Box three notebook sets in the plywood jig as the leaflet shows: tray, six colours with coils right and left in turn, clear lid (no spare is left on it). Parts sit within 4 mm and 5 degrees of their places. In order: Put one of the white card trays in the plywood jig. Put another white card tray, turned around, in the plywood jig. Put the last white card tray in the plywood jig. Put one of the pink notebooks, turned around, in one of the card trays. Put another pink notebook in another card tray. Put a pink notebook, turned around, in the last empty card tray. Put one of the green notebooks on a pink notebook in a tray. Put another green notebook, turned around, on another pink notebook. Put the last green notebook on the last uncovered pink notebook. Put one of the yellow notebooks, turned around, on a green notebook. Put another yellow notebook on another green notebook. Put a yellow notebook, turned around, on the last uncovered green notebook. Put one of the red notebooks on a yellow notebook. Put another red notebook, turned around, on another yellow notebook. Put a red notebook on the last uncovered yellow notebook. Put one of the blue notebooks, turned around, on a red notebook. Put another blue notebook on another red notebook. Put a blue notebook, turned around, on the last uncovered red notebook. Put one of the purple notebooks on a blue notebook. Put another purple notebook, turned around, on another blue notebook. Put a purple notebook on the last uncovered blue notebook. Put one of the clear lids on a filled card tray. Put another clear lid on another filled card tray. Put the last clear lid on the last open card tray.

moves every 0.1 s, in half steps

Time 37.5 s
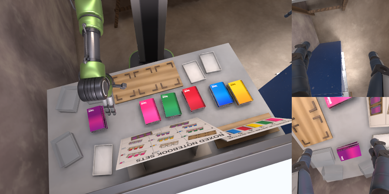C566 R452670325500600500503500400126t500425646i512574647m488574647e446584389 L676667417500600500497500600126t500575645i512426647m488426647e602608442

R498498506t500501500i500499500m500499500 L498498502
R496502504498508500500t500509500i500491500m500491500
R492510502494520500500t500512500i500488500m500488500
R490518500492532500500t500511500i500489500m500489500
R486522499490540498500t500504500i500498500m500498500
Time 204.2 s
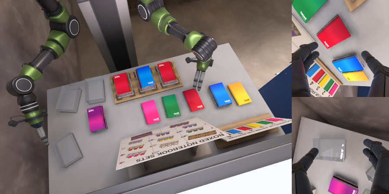C566 R373682288480591463439519577102t500440646i512559647m488559646e398640406 L562696357501594467549529582097t500558646i512443647m488444647e498641430

L618514474532600482500
L611514476534598483500
L602514478536592483500
L592516477534586483500
L572522481529570486500
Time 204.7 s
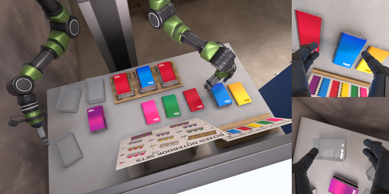C566 R373682289480591463439519577102t500440646i512559647m488559646e398640406 L583700353496600492592507539097t500558646i512443647m488444647e510640415

L552530486522552488500
L529524492513530491500
L514514496
hold
hold
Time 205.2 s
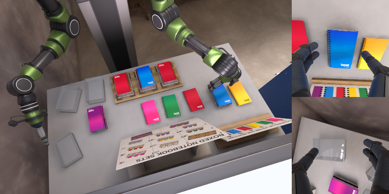C566 R373682289480591463439519577102t500440646i512559647m488559646e398640406 L588703351500600500597500522097t500558646i512443647m488444647e514639411

hold
L503512490
L506526479498496499500
L507540477
L506548481
L503548490
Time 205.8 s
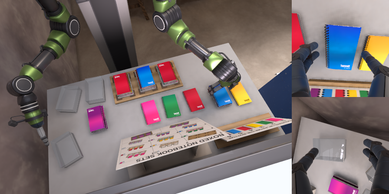C566 R373682288480591463439519577102t500440646i512559647m488559646e398640406 L589709348500600500597500524097t500558646i512443647m488444647e516638408

L502538494
L498524499
hold
hold
Lt500496500i500503500m500503500
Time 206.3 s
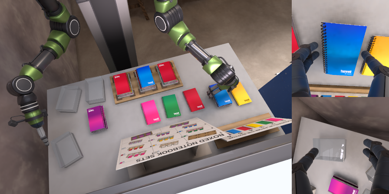C566 R373682289480591463439519577102t500440646i512559647m488559646e398640406 L590714347500600500597500524097t500558646i512443647m488444647e518637406

Lt500488500i500511500m500511500
Lt500488500
Lt500494500i500511500m500511500
Lt500499500i500499500m500499500
Lt500494500i500502500m500502500
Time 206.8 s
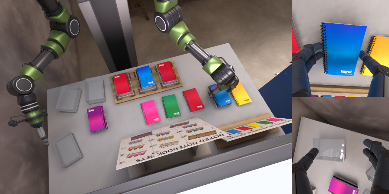C566 R373682289480591463439519577102t500440646i512559647m488559646e398640406 L590714347500600500597500524080t500549645i512452647m488453647e517637407

Lt500491500i500503500m500503500
Lt500490500i500507500m500507500
Lt500490500i500508500m500508500
Lt500489500i500509500m500510500
Lt500488499i500510499
Lt500487499i500511499m500511499
hold
L499484502
L499460502
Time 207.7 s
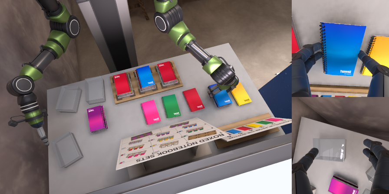C566 R373682289480591463439519577102t500440646i512559647m488559646e398640406 L590714347500600500597500524078t500547645i512452646m488452647e517637407

L493436504500498500500
L481422509
L457426519501498498500
L428442531501496498500
L399458546
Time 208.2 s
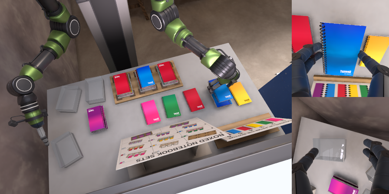C566 R373682289480591463439519577102t500440646i512559647m488559646e398640406 L584701349501600500597499525078t500547645i512452646m488452646e512639412

L381470553502494501500
L373474559
L369478562502496501500
L369480564
L368482566500498500500
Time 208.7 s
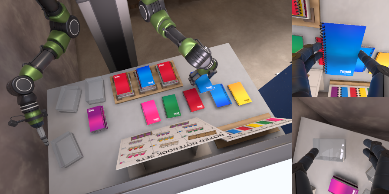C566 R373682289480591463439519577102t500440646i512559647m488559646e398640406 L559695360502600500596498528078t500547645i512452646m488452646e498641430

L368482568
L369484572
L372486573499502502500
L377488572499504502500
L391496568499504504500
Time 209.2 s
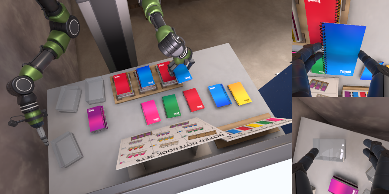C566 R373682289480591463439519577102t500440646i512559647m488559646e398640406 L535692373502600500596498528078t500547645i512452646m488452646e494636453

L410510559497504503500
L435528546499504504500
L458548529499504504500
L478548517
L490534507
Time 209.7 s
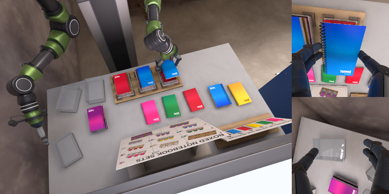C566 R373682289480591463439519577102t500440646i512559647m488559646e398640406 L520698382501600499597499525078t500547645i512452646m488452646e500632464

hold
hold
L499500502
hold
L501500502
L501512502
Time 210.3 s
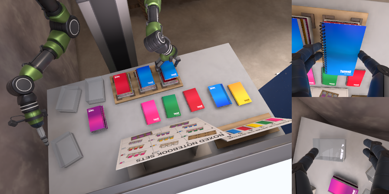C566 R373682289480591463439519577102t500440646i512559647m488559646e398640406 L519700383500600499597500525078t500547645i512452646m488452646e500632464

L503524505500502500500
L501530504
L501528502t500490499i500509500m500509500
Lt500496500i500503500m500503500
Lt500501500i500499500m500499500
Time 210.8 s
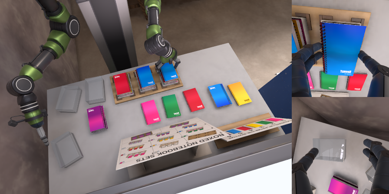C566 R373682289480591463439519577102t500440646i512559647m488559646e398640406 L519705383500600499597500524079t500548645i512451646m488452646e500632464

Lt500502500i500498500m500498500
L499500502t500503500i500497500m500497500
L499500502t500504500i500496500m500496500
Lt500506500i500495500m500495500
Li500497500m500497500
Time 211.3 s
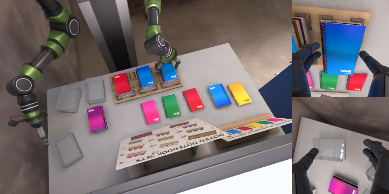C566 R373682289480591463439519577102t500440646i512559647m488559646e398640406 L519705383500600499597500524090t500554645i512446646m488447647e500632464

Li500499500
Lt500501500
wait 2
L500476500
L502452501
L508434494
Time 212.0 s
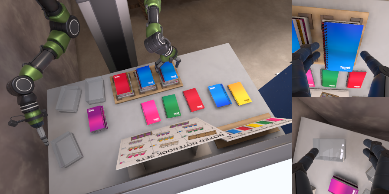C566 R373682289480591463439519577102t500440646i512559647m488559646e398640406 L519701383500600499597500524092t500555645i512446646m488446647e500632464

L520434489501498498500t500503500i500497500m500497500
L538452478503496497500
L558474467504496495500
L582494453504496495500
L601504446503494497500
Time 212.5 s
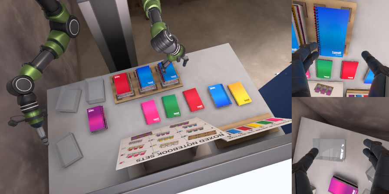C566 R373682289480591463439519577102t500440646i512559647m488559646e398640406 L530694377502600500596498526097t500558645i512443646m488444647e495635458

L615506442
L622504440500496500500
L626506441
L627508443500500500500
L628512448
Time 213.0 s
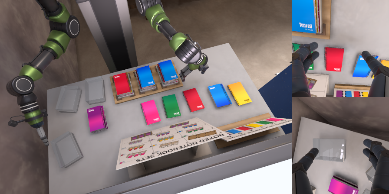C566 R373682288480591463439519577102t500440646i512559647m488559646e398640406 L554695365501600501596499528097t500558645i512443646m488443647e495640437

L627516450
L627518451498502499500
L627520451498504499500
L619522456498504499500
L607526460498504501500
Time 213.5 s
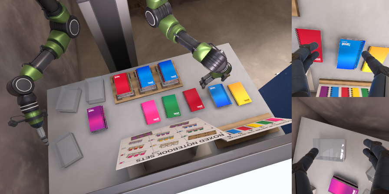C566 R373682288480591463439519577102t500440646i512559647m488559646e398640406 L577699356501600501596499527097t500558645i512443646m488443647e507640418

L579532471498504501500
L553536482
L528528491
L511516497
hold
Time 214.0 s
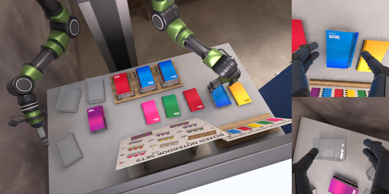C566 R373682289480591463439519577102t500440646i512559647m488559646e398640406 L589705352499600500597500525097t500558645i512443646m488443647e514639411

hold
hold
L500512487
L500526477500502500500
L502542473
L500550477
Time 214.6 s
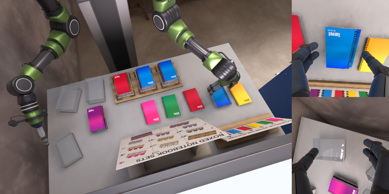C566 R373682289480591463439519577102t500440646i512559647m488559646e398640406 L589708350500600500597500525097t500558645i512443646m488443647e516638408

L500548485
L500540494
hold
L499512502
hold
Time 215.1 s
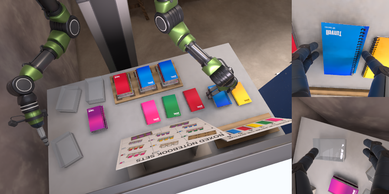C566 R373682289480591463439519577102t500440646i512559647m488559646e398640406 L589716347500600500597500524097t500558645i512443646m488443647e518637406

Lt500495500i500505500m500504500
Lt500488500i500513500m500512500
Lt500492500m500512500
Lt500503500i500512500m500512500
Lt500498500i500500501m500499500
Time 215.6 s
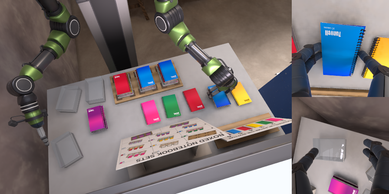C566 R373682289480591463439519577102t500440646i512559647m488559646e398640406 L589717347500600500597500524081t500552645i512454646m488454647e518637406

Lt500491500i500500501m500499500
Lt500488500m500499500
Lt500488500i500506499m500505500
Li500509499m500509500
Lt500490500i500511499m500510500
Lt500488500i500511500m500511500
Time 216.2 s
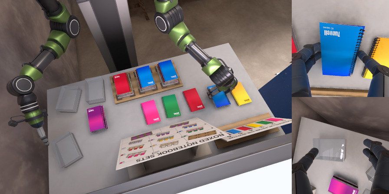C566 R373682289480591463439519577102t500440646i512559647m488559646e398640406 L589717347500600500597500524078t500548645i512452647m488452647e518637406

Lt500487500i500512500m500511500
Lt500486499m500512499
L499484502
L499460502
L490440499498492499500
L473430498497480503500
L446438499492460506500
